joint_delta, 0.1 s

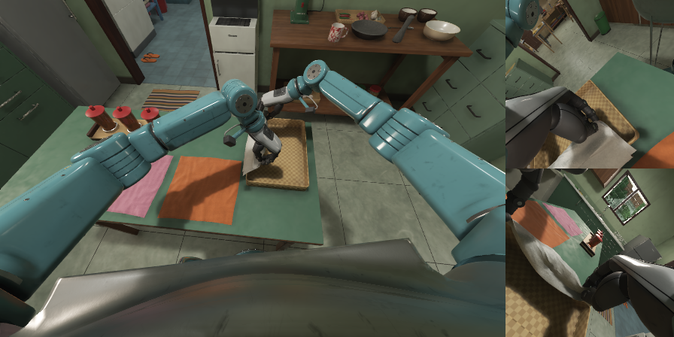R joints 70 22 -61 52 101 -59 -69, 624 -107 891, 14 17 -98, 20 96 20, 0, tips 16 45 122, 21 59 124, 5 59 123. L joints 69 5 -71 80 74 -78 -35, 434 -66 892, 4 20 -98, 21 96 20, 0, tips 15 -44 122, 23 -55 125, 4 -54 124. Torso joints 310. Base. Camera 134 -7 1349, 51 -5 -86, -10 -100 0

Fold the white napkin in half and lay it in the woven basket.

R482517514498511495470500t502516492i499485494m499497499 L494466490465487512500500t503482492i497515493m500505498 B500500500
